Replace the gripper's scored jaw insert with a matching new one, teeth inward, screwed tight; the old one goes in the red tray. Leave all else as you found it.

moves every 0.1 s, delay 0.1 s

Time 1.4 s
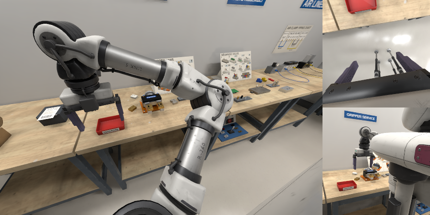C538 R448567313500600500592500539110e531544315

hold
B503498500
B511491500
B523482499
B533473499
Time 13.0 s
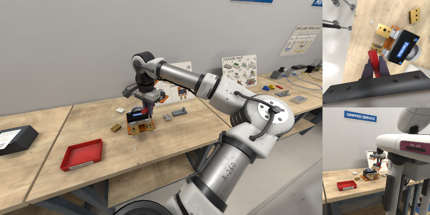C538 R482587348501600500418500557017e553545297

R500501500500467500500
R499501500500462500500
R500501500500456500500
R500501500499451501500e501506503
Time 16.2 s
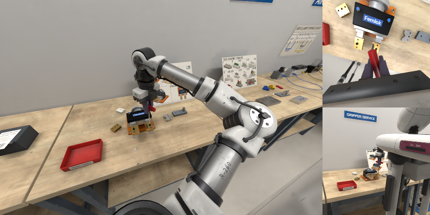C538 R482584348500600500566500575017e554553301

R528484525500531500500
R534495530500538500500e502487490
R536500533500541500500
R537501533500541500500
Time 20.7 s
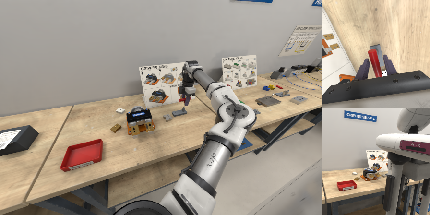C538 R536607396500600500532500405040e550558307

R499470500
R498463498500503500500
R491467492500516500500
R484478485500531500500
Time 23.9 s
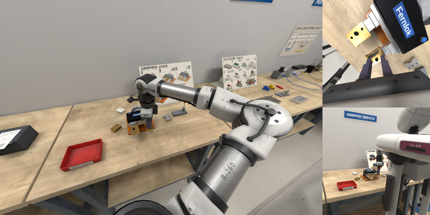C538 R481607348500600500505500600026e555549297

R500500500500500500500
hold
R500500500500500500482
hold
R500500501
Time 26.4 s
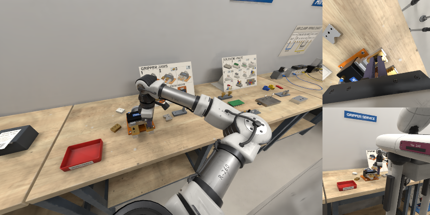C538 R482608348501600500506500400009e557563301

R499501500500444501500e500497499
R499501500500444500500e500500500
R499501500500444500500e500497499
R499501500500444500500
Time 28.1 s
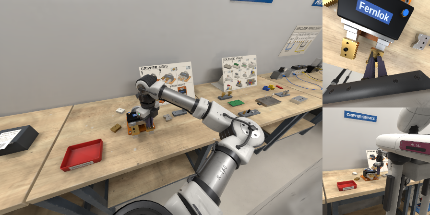C538 R481608348500600500560500580009e557569303

R500500500
R500500500500504500500
R500500500500522500500
R500500500500543500500
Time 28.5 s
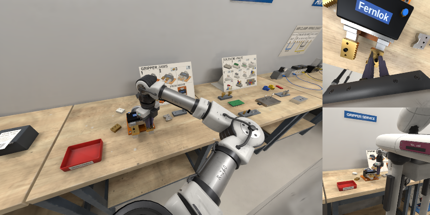C538 R481608348500600500562500578014e557569303

R500500500500553500500
R500500500499555500500
R500500500499555500500
R500500500500555500500
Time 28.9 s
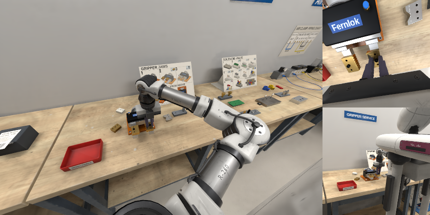C538 R481608348500600500598500521014e557564302

R500500500500556500500
R500500500500556500500
R500500500500555500500e498478492
R500500500500555500500
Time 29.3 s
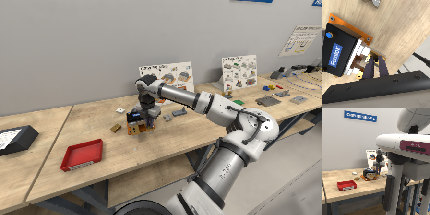C538 R481608348500600500583500444014e557557299

R500500500500555501500e499491496
R500500500500555500500e501500499
R500500500500555500500e500499499
R500500500500555500500e501502500
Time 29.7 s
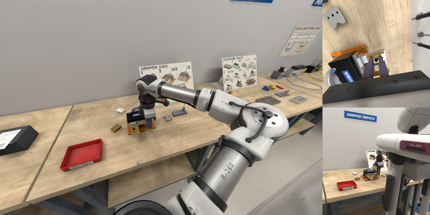C538 R481608348500600500527500404014e556552298

R500500500500556500500
R500500500500556500500e501503501
R500500500500555500500
R500501500500555500500e501503501
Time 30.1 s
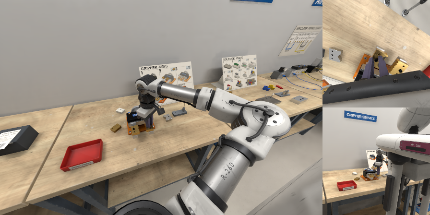C538 R482608348500600500441500419014e556551297

R500500500500555500500e500502501
R499500500500555500500e500500500
R500501500500555500500e501502500
R500500500499555500500
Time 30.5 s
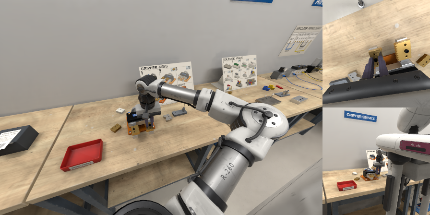C538 R481608348500600500401500486014e556551297

R500500500499556500500e501503501
R500500500500556500500e500501500
R500501500500555500500e501503500
R501500500500555500500e500500500
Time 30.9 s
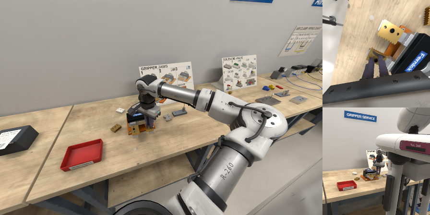C538 R481608348500600500421500562014e556552298

R500500499500555500500
R500500500500555500500
R499500500499555500500e498492498
R500500500499552500500e500502501
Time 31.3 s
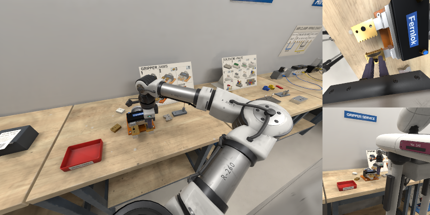C538 R481608348500600500489500599014e555548296

R500501500500533500500
R500500500500513500500
hold
hold
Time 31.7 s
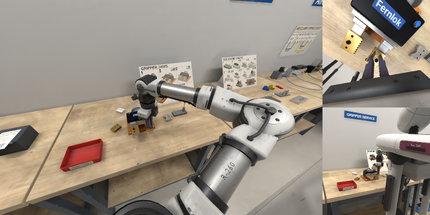C538 R481608348500600500538500592014e555548296

R500501500500500500494
hold
hold
hold
hold
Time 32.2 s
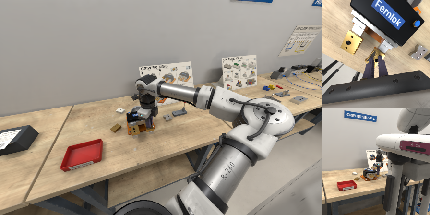C538 R481608348500600500538500592009e555548296

hold
R500500499500496500497
R500500499500477500500
R500500500500457500500
R500500500500447500500
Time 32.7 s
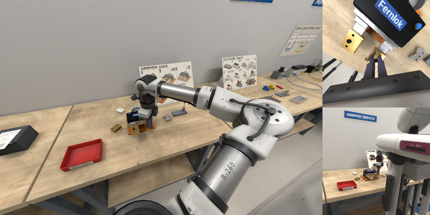C538 R481608348500600500526500596009e555549296

R500500500500445500500
R500500500500445500500e503522507
R500500500500444500500
R500500500500444500500
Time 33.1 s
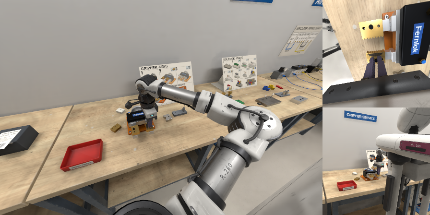C538 R481608348500600500451500587009e557557299

R500500501501445500500
R500500501501445501500
R500500501500445501500e500500500
R500500501500445500500
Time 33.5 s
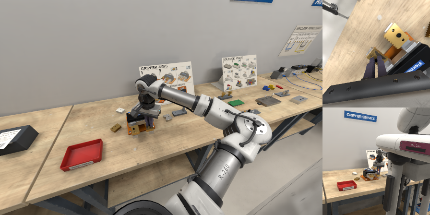C538 R481608348500600500403500525009e557564302

R500500501501445500500e500503501
R499500501501445501500e500498499
R499500501500445500500
R499500501500445500500e500502501
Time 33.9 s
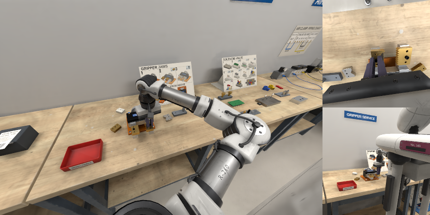C538 R482608348500600500415500448009e557564301

R499500501500444501500e501497498
R499500501501444501500
R499500501501445501500e500504501
R499500500500445500500e500496499
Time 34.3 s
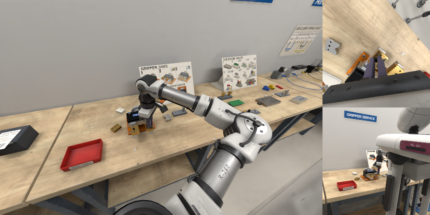C538 R482608348500600500479500402009e557564301

R499500500500445500500
R499500500500445500500e500503501
R499500500500445501500e500498499
R499500500500444501500
